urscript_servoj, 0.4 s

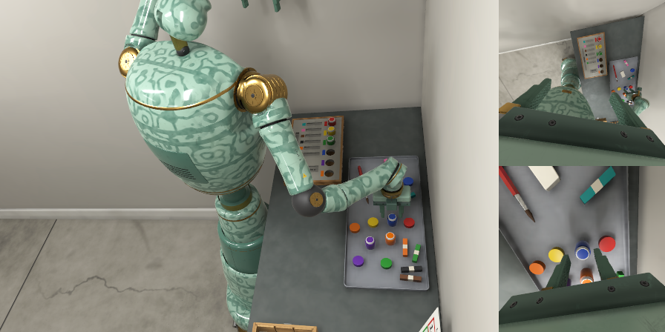R joints -34 30 31 94 70 -92 -21, 139 -547 59, 0 1 -100, 38 -92 -1, 44. L joints 135 2 -95 78 -87 118 -143, 345 -48 637, 0 0 -100, 0 -100 0, 110. Torso joints 522. Base. Camera -741 -918 1390, 48 51 -72, 53 -82 -23
servoj([-0.5899, 0.5309, 0.5480, 1.6337, 1.2194, -1.6004, -0.3591]) # right
rq_move(152) # right
servoj([2.3476, 0.0372, -1.6539, 1.3641, -1.5185, 2.0647, -2.5023]) # left
rq_move(0) # left
set_torso([0.522])
set_base([0.000, 0.000, 0.0000])

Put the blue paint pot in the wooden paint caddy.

servoj([-0.5467, 0.5208, 0.5140, 1.5452, 1.1723, -1.5308, -0.4200]) # right
servoj([2.3477, 0.0377, -1.6537, 1.3650, -1.5184, 2.0646, -2.5019]) # left
